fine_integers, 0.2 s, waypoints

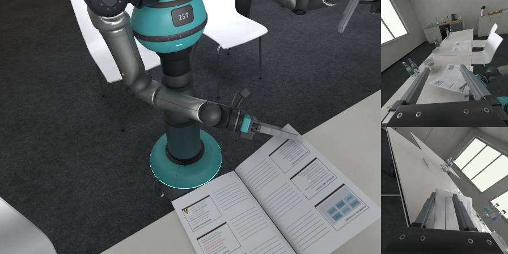R 430 124 108, 73 67 -13, 60 -52 61, 42. L 447 224 393, 39 -88 -28, -92 -36 -15, 80. Camera 692 -324 655, -60 31 -74, 51 86 -5
43023,12375,10846,-17677,-15010,-20317,4211,44699,22428,39260,16994,-12986,14082,8000

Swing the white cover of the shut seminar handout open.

43022,14060,7657,-17119,-17278,-19644,4209,44705,22421,39241,16987,-12983,14079,8000
